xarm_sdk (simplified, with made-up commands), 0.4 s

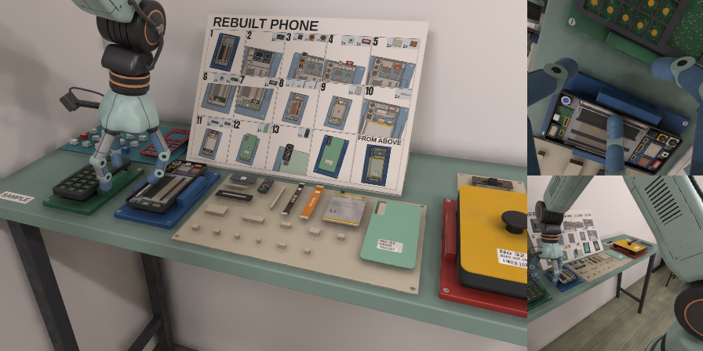R 456 153 47, -9 18 -98, 100 -1 -10, 73, tips 0 -45 147, 39 22 147, -37 21 147. Camera -39 -345 397, 79 38 -48, 42 -91 -2
arm.set_servo_cartesian([456.3, 153.0, 47.0, -174.3, -10.4, 88.4])
arm.set_gripper_position(435)
arm.move_thumb(0.0, -44.9, 146.6)
arm.move_index(39.2, 22.4, 146.7)
arm.move_middle(-37.2, 21.5, 147.2)

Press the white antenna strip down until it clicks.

arm.set_servo_cartesian([455.1, 153.4, 55.8, -173.8, -11.4, 88.8])
arm.set_gripper_position(465)
arm.move_thumb(0.0, -44.7, 146.4)
arm.move_index(38.7, 22.5, 146.0)
arm.move_middle(-44.1, 25.5, 148.2)
